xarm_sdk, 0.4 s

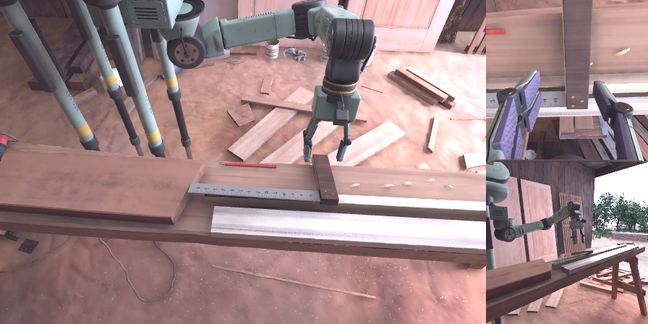R 604 -355 113, -1 -27 -96, 100 -4 0, 62. Camera 455 -812 646, -5 61 -79, 100 7 0
arm.set_servo_cartesian([604.0, -354.6, 113.1, 180.0, 15.8, 87.6])
arm.set_gripper_position(437)

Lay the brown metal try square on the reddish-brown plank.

arm.set_servo_cartesian([619.9, -361.4, 92.8, 180.0, 16.3, 89.6])
